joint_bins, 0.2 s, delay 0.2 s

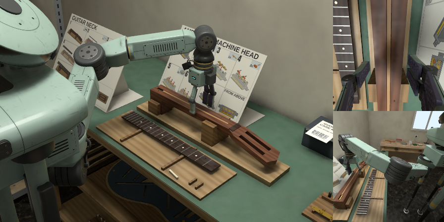R joints -47 111 85 84 70 98 -130, 776 27 982, 0 1 -100, 100 2 0, 68. Torso joints 617. Base. Camera -161 -802 1718, 58 62 -52, 73 -68 0

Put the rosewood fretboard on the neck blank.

105 133 115 159 118 127 118 144 128 128 128 128
